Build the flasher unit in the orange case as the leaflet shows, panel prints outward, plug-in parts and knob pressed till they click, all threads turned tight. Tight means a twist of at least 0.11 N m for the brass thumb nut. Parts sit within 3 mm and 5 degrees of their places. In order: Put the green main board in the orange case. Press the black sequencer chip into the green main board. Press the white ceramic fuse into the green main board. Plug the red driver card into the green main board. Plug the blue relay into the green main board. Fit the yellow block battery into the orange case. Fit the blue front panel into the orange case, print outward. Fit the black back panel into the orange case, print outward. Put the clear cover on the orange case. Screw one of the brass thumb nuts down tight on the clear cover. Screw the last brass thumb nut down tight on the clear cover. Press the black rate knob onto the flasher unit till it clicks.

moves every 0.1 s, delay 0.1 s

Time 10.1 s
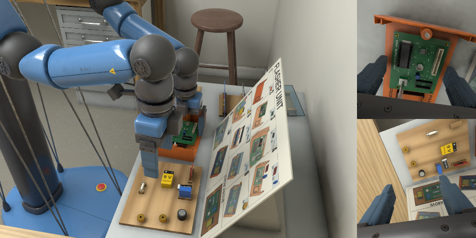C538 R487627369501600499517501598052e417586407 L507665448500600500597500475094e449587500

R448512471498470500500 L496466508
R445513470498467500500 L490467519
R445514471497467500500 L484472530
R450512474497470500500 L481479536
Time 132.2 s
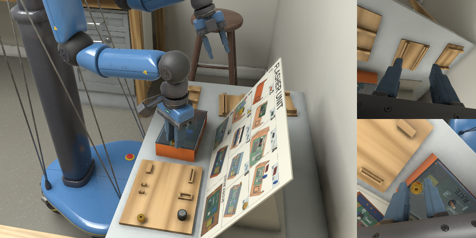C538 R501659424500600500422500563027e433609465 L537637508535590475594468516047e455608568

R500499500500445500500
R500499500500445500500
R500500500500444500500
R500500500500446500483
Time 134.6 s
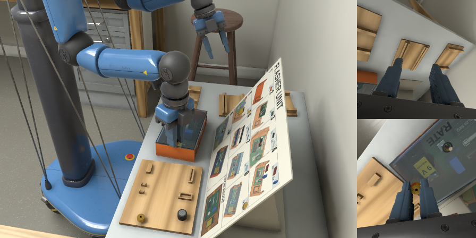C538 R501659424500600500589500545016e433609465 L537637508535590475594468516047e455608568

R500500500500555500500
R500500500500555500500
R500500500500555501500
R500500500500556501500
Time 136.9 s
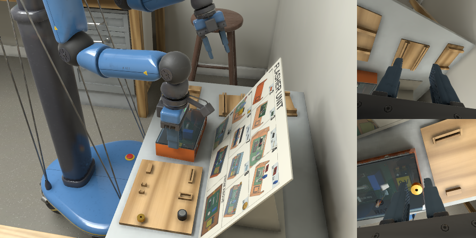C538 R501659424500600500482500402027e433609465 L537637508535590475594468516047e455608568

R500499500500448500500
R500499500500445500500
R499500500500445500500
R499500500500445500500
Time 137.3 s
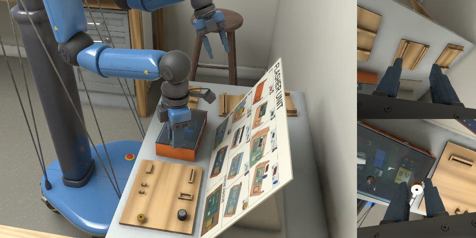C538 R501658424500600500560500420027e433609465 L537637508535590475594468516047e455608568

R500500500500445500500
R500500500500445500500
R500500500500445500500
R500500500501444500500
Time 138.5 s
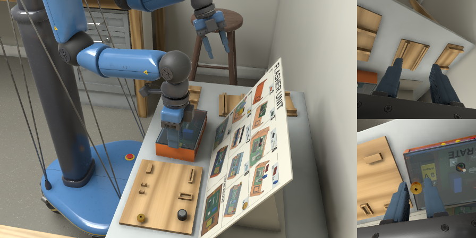C538 R501659424500600500507500600027e433609465 L537637508535590475594468516047e455608568

R500499500500445500500
R500500500500445500500
R500500500500445500500
R500500500500444500500
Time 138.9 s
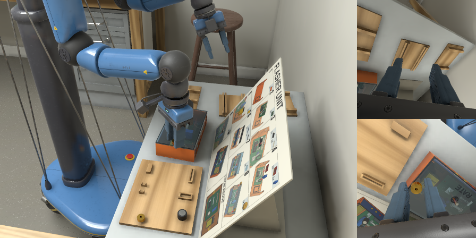C538 R501658424500600500423500564027e433609465 L537637508535590475594468516047e455608568

R500500500500445500500
R500500500500445500500
R500499500500445500500
R500499500500446500485
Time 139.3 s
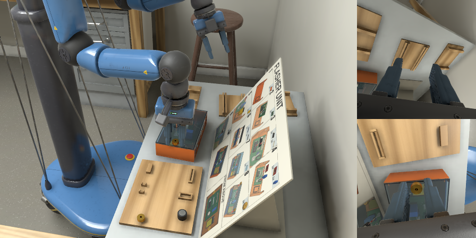C538 R501658424500600500401500485027e433609465 L537637508535590475594468516047e455608568

R500500500500463500500
R500500500500486500500
hold
R500500500500502500500
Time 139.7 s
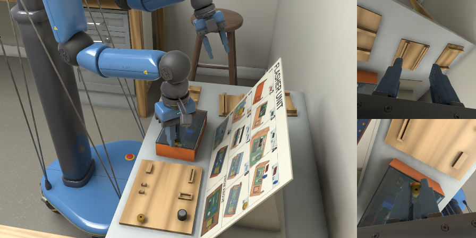C538 R501658424500600500412500453016e433609465 L537637508535590475594468516047e455608568

R500501500500519500500
R500503500500540500494
R500504500500552500500
R500505500500555500500
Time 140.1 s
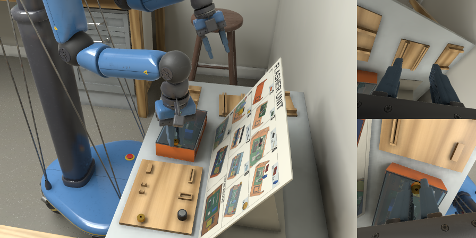C538 R501658424500600500400500492016e433609465 L537637508535590475594468516047e455608568

R500506500500555500500
R500506500500555500500
R500506500500555500500
R500506500500555500500
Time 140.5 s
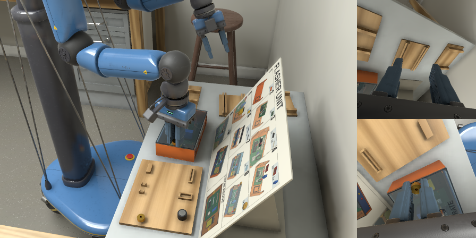C538 R501659424500600500427500568016e433609465 L537637508535590475594468516047e455608568

R500506500500554500500
R500506500501554500500
R500506500501555500500
R500505500500555500500
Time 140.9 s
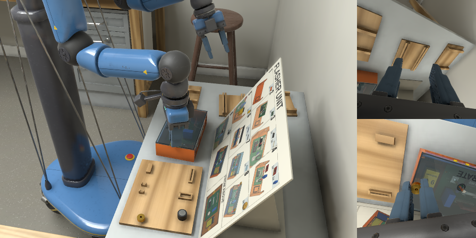C538 R501659424500600500511500599016e433609465 L537637508535590475594468516047e455608568

R500505500500555500500
R500505501500554500500
R500505501501537500500
R500505501501514500500
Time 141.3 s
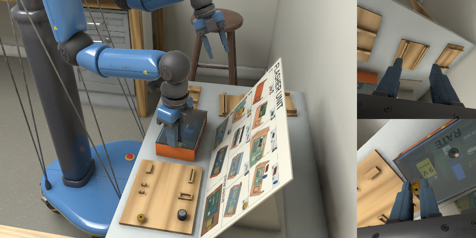C538 R501659424500600499571500570016e433609465 L537637508535590475594468516047e455608568

hold
hold
R500505500500511500500
R500505500500522500500
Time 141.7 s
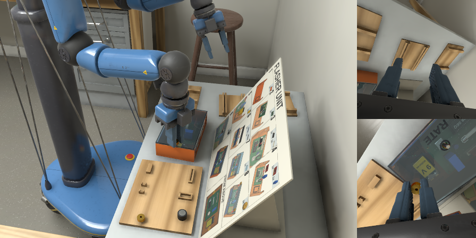C538 R501659424500600500577500564016e433609465 L537637508535590475594468516047e455608568

R500505501500525500500
R500505501501526500500
R500505501501526500500
R500505501501526501500
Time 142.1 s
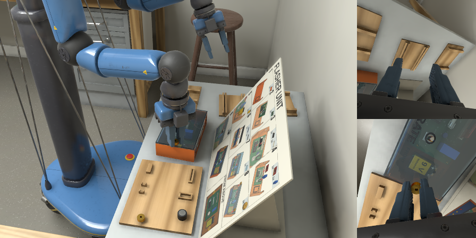C538 R501659424500600500596500527016e433609465 L537637508535590475594468516047e455608568

R500505501500526501500
R500505501500526500500
R500505501500526500500
R500505501501526500500
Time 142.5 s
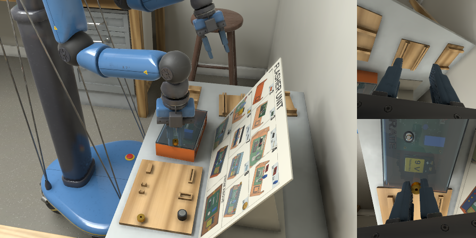C538 R501659424500600499599500489016e433609465 L537637508535590475594468516047e455608568

R500505500501527500500
R500505500500527500500
R500504500500527500504
R500504500500526500500
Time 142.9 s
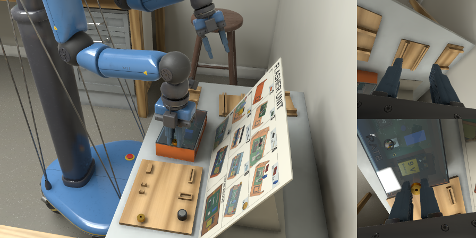C538 R501659424500600500590500456017e433609465 L537637508535590475594468516047e455608568

R500503500500526500500
R500503500500525500500
R500503500500515500500
R500502500500505500500
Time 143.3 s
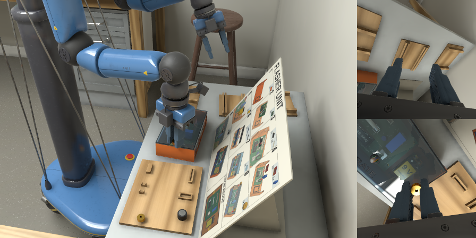C538 R501659424500600500568500427016e433609465 L537637508535590475594468516047e455608568

hold
hold
hold
R500502500501500500504
hold
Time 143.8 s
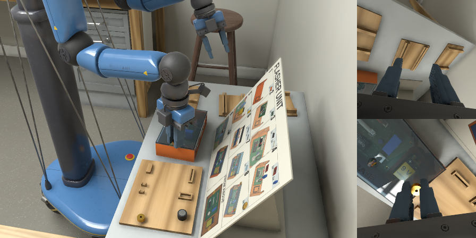C538 R501659424500600500567500426016e433609465 L537637508535590475594468516047e455608568

R500502500500500500500
hold
R500502500500504500500
R500502500500512500500
R499502500500518500500
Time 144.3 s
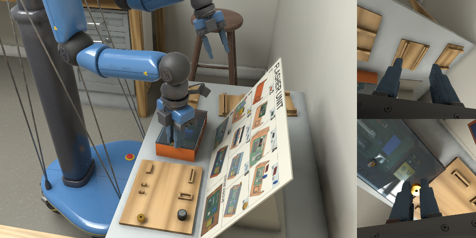C538 R501659424500600500561500421016e433609465 L537637508535590475594468516047e455608568

R499502500500521500500
R499502500500517501500
hold
R500502500500503500500
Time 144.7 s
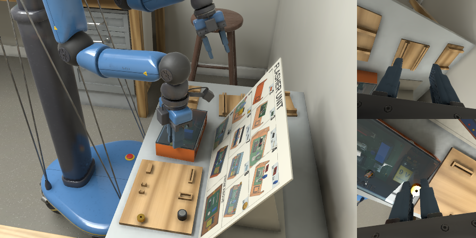C538 R501659424500600500544500410017e433609465 L537637508535590475594468516047e455608568

hold
hold
R500500500500500500500
R500498500500500500511
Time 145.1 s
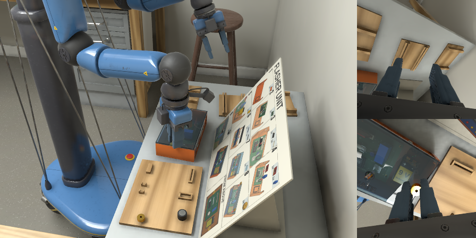C538 R501659424500600500543500410016e433609465 L537637508535590475594468516047e455608568

hold
hold
R500497500500500500500
hold
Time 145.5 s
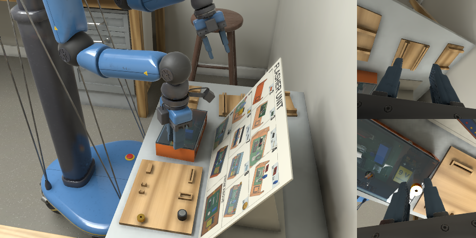C538 R501659424500600500543500410027e433609465 L537637508535590475594468516047e455608568

hold
hold
R500498500
R500495500500499500500
R499490497500496500500
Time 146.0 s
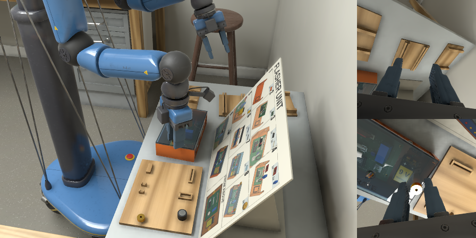C538 R501658424500600500543500410027e433609465 L537637508535590475594468516047e455608568

R496487492500492500500
R494487484500483500500
R491489476500474500500
R488494468500467500500
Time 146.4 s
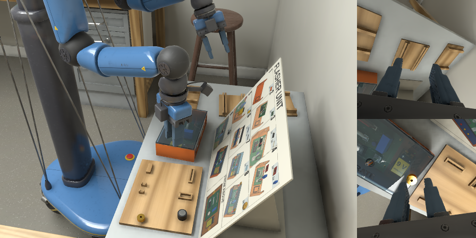C538 R498652417500600500565500424027e434608463 L537637508535590475594468516047e455608568

R487498463500461500500
R486500462500459501500
R486500461500458501500
R485500461500458500500
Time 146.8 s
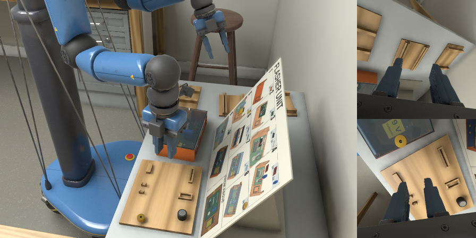C538 R493652402500600500594500467027e438607457 L537637508535590475594468516047e455608568

R485499461500458500500
R486499462499458500500
R486500462499458500500
R486502463500460500500
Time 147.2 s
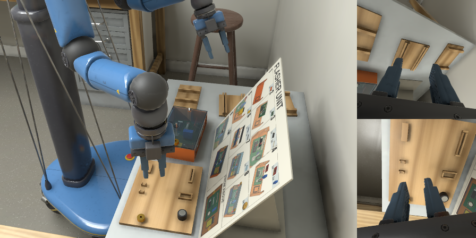C538 R486652383500600500593500538027e441605448 L537637508535590475594468516047e455608568

R487504466500464500500
R490507474499471500500
R493510482499479500500
R497510490500489500500
